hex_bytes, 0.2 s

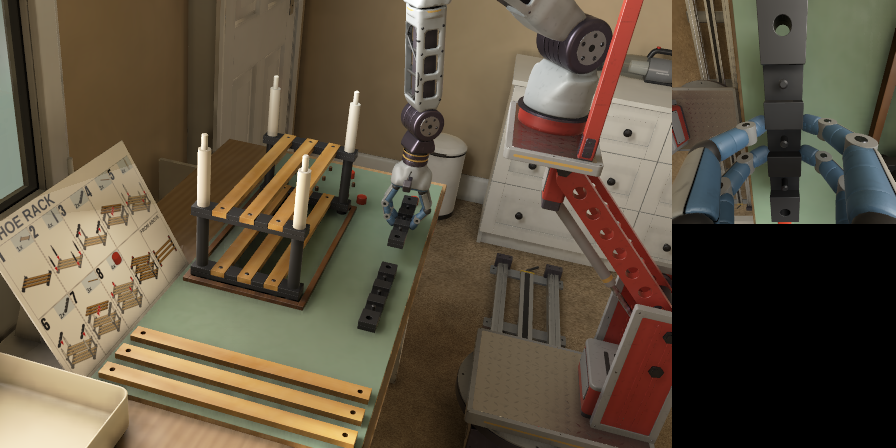R 250 782 1458, 0 100 0, -97 0 23, 30, tips 19 -23 146, 18 23 146, -18 23 146, -18 -23 146. Base. Camera 855, 5 49 87, 99 -11 0

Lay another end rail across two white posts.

8028006347FC803710E13800800800800800800800800800800800800800800800
